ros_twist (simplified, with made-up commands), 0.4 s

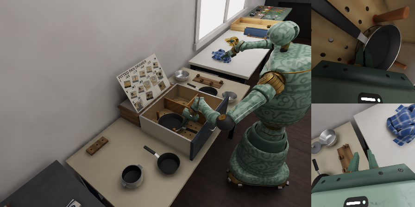R 551 -383 948, 70 -19 -69, -26 -97 0, 26. L 511 419 772, 35 40 -85, 83 28 47, 3. Base. Camera 31 1263 1768, 50 -59 -63, -80 -59 -8

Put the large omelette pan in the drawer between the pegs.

right_twist: {linear: {x: 0.000, y: 0.000, z: 0.000}, angular: {x: 0.00, y: 0.00, z: 0.00}}
right_gripper: {position: 0.026}
left_twist: {linear: {x: 0.001, y: 0.000, z: -0.013}, angular: {x: 0.00, y: 0.00, z: 0.00}}
left_gripper: {position: 0.000}
cmd_vel: {linear: {x: 0.000, y: 0.000}, angular: {z: 0.000}}
